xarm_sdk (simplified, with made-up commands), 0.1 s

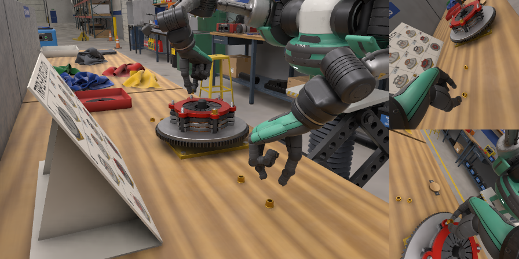R 445 -81 137, 0 1 -100, -82 -58 0, 1, tips 15 35 124, 16 57 126, 7 45 63, -10 43 56, -22 42 50. L 465 366 65, 0 0 -100, -51 86 0, 11, tips 15 -28 124, 16 -66 125, 7 -44 74, -10 -40 66, -21 -39 59. Base. Camera 796 820 342, -35 -88 -32, -93 37 -1
right.set_servo_cartesian([444.8, -81.5, 137.0, -179.9, 0.6, -54.7])
right.set_gripper_position(13)
right.move_thumb(15.4, 34.6, 123.8)
right.move_index(15.9, 57.3, 125.5)
right.move_middle(6.5, 44.8, 62.6)
right.move_ring(-10.1, 43.1, 55.6)
right.move_little(-22.0, 42.0, 50.4)
left.set_servo_cartesian([464.9, 365.5, 65.1, -179.8, -0.2, -149.3])
left.set_gripper_position(101)
left.move_thumb(15.4, -28.2, 124.3)
left.move_index(15.5, -65.5, 125.1)
left.move_middle(6.6, -43.7, 74.0)
left.move_ring(-10.0, -39.9, 65.7)
left.move_little(-21.4, -38.9, 59.4)
base.move(0.0, 0.0, 0.0)

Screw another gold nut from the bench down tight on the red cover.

right.set_servo_cartesian([445.6, -82.1, 134.6, -179.9, 0.6, -55.7])
right.set_gripper_position(3)
right.move_thumb(16.9, 47.6, 119.8)
right.move_index(18.1, 43.5, 120.6)
right.move_middle(6.5, 44.3, 62.9)
right.move_ring(-10.2, 43.3, 55.5)
right.move_little(-21.3, 41.2, 51.1)
left.set_servo_cartesian([464.9, 365.4, 65.1, -179.8, -0.2, -149.3])
left.set_gripper_position(102)
left.move_thumb(15.4, -28.0, 124.3)
left.move_index(15.4, -65.3, 125.0)
left.move_middle(6.6, -43.8, 74.2)
left.move_ring(-10.1, -39.8, 65.7)
left.move_little(-21.1, -38.8, 59.1)
base.move(0.1, 0.0, 0.0)
